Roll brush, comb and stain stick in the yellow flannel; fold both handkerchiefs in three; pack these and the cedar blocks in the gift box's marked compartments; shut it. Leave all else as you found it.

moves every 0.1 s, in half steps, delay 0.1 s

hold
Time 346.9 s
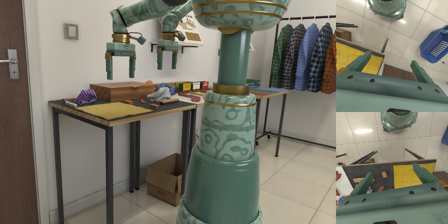C512 R497514566500600501444500417110e547413591 L453521504500600500445500416110e501450451

Le494500494
Le483500485
Le478500481
hold
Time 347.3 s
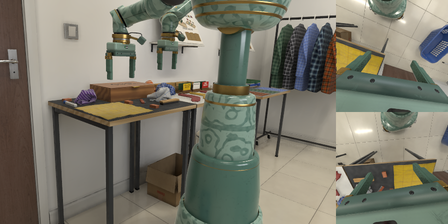C512 R497514566500600501444500417110e547413591 L453521504500600500445500416110e500450450

R502498499
hold
hold
hold
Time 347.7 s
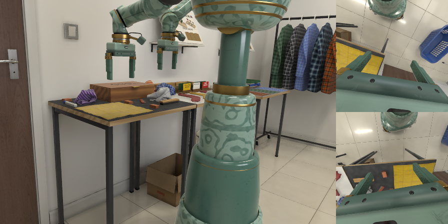C512 R497514566500600501444500417110e547413591 L453521504500600500445500416110e498450449

hold
B501500500
B503498499
B506496498
B509494497
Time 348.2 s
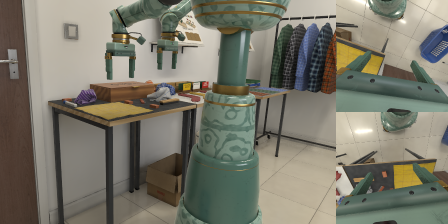C512 R497514566500600501444500417110e547413592 L453521505500600500445500416110e498450449

B512493495
B515491494
B518490494
B520488493
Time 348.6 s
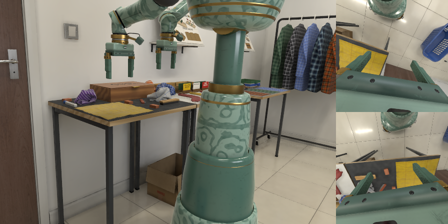C512 R495514574500600501443500418110e546413597 L450521513500600500444500417110e495450456

B522487492
B524486491
B526485491
B527484490
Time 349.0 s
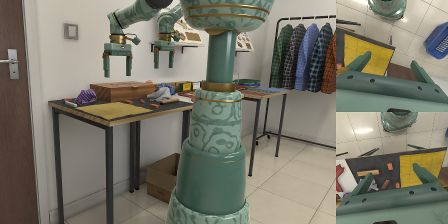C512 R493514586500600501441500419110e544413608 L446521526500600500442500419110e489450467

B528483490
B529482490
B530482490
B529483489
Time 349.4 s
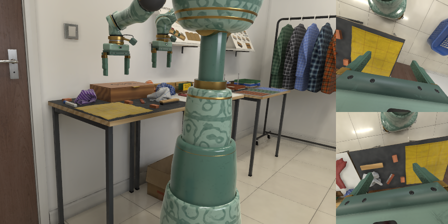C512 R490514601500600501438500421110e542413621 L441521543500600500439500421110e483450482

B529483489
L501498497 B528483490
B528484490
B526485491
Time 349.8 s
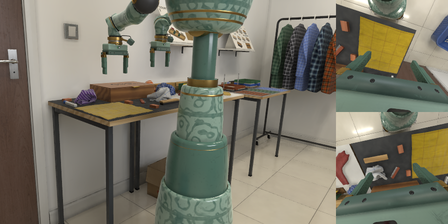C512 R487514616500600501436500423110e540413635 L437521560500600500437500423110e476450498

B525485491
B523486492
B521488492
B519489493
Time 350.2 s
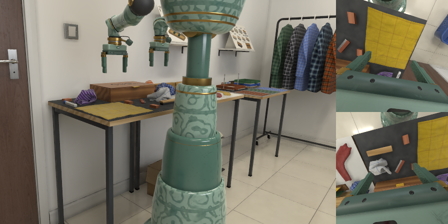C512 R486514630500600501434500425110e539413647 L434521574500600500435500424110e471450512

B516490494
B513492496
B511494496
B508496497
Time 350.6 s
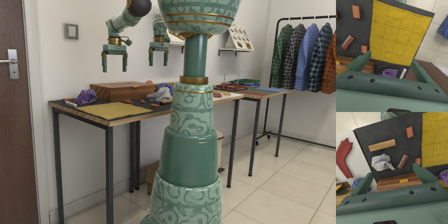C512 R485514638500600501433500426110e538413655 L432521583500600500433500426110e468450521

B505497498
hold
hold
hold
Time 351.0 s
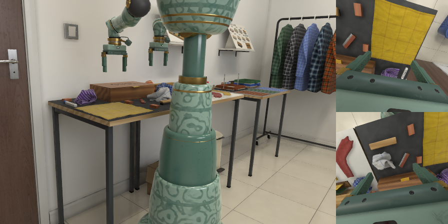C512 R485514640500600501432500426110e538413657 L432521586500600500433500426110e467450524

hold
hold
L497500499500500500460
L485504495501500502500
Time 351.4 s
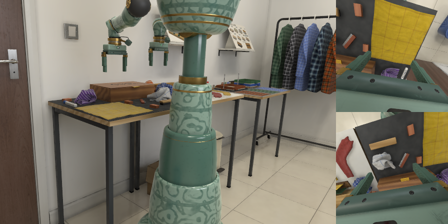C512 R485514640500600501432500426110e538413657 L432521586500600500433500426110e467451524

L470508490505500504500
L450514484506500506500
L433518480507500507500
L428520479508500509500
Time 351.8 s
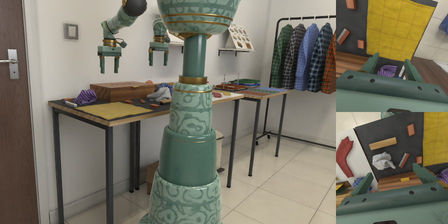C512 R485514640500600501432500426110e538413657 L423523583497600503433500426070e464450522

L430520478508500509500
L431518477508500509500
L432518479508500509500
L439516482508500509500
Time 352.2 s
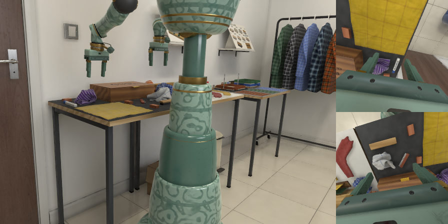C512 R485514640500600501432500426110e538413657 L407528578490599509433500426070e455448519

L449514483507500507500
L461510487504498507500
L474506493503498505500
L487502494
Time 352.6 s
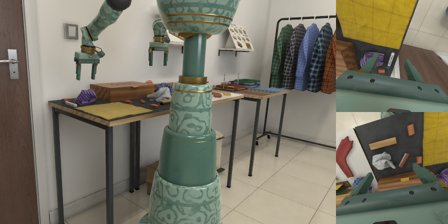C512 R485514640500600501432500426110e538413657 L397531575485598513434500425070e449446519

L496500498
hold
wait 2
R498500494498502501500
R494502480492506503500
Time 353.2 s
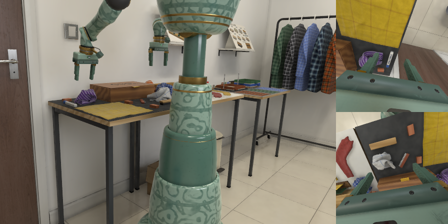C512 R485514640500600501432500426110e538413657 L396531575484598514434500425070e448445519

R488502463483512506500e502508496
R479502445476518510500e501510494
R470498429468524513500e505516492
R461492416459532514500e507522489
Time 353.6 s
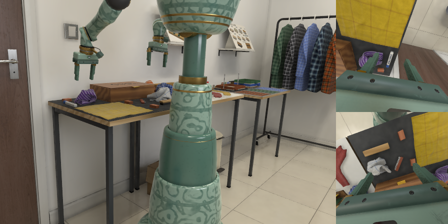C512 R482515632495599489426489433110e538415656 L396531575484598514434500425070e448445519

R449484407453540515500e508526486
R436474406448548519500e509528485
R426462412443558519500e513530483
R415450428441566518500e513532480
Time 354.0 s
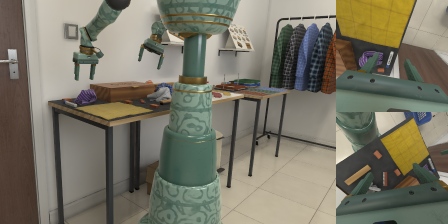C512 R471512612476589461414462466110e540420653 L396531575484598514434500425070e448445519

R408444452438572518500e514534477
R403444481440578517500e515538474
R400446513441584516500e514540470
R408456549446588512500e514540465
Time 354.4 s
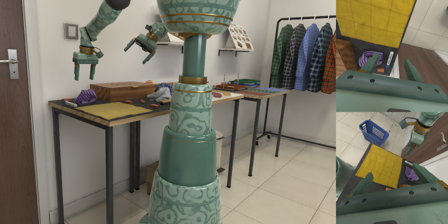C512 R451501601440562449420451534110e542427649 L396531575484598514434500425070e448445519

R422474580453592508500e512540462
R444496602458594505500e509538459
R472524617465594496500e510538456
R501544615468590490500e510536456
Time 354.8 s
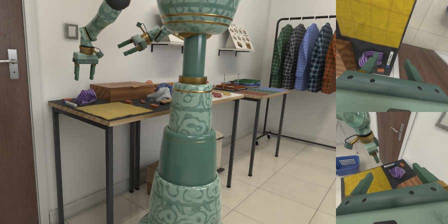C512 R434495617412543482467471590110e544435641 L396531575484598514434500425070e448445519

R533564605471584480500e508532457
R554576586472576475500e508528460
R571584564472566470500e507526462
R578584541474558469500e506522465
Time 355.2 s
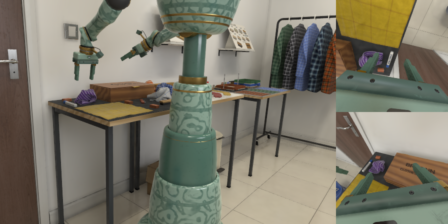C512 R439508639421556525526493596110e545442632 L396531575484598514434500425070e448445519

R579576524477548472500e504518469
R572564509481538474500e505514473
R559548500483528477500e503510479
R543534497488520484500e502506485
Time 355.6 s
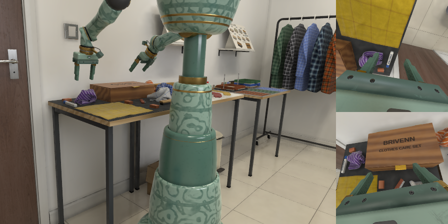C512 R456525646447576538559500581110e547446626 L396531575484598514434500425070e448445519

R526520496494512490500
R511506498
hold
hold
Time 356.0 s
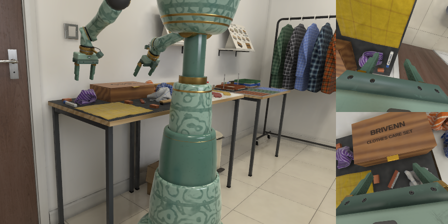C512 R462530645457582538567500574110e547447623 L396531575484598514434500425070e448445519

hold
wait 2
Re506510506 Le499512491
hold
Re511518507 L502498499e503522489
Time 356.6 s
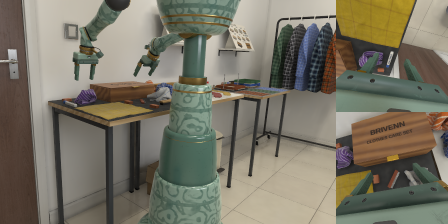C512 R462530645457582538567500574110e548447624 L396531575484598513433500425070e448446519

Re511520507 Le505526490
Re514524508 Le505530490
R500496500e513524509 Le503528489
Re514526508 Le503532489
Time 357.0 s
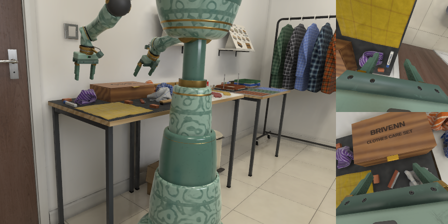C512 R462530645457582538567500574110e550452625 L396531575484598514434500425070e449451516

Re513530509 Le504534491
Re513532509 Le504538491
Re514534510 Le504540491
Re513536509 Le502540492
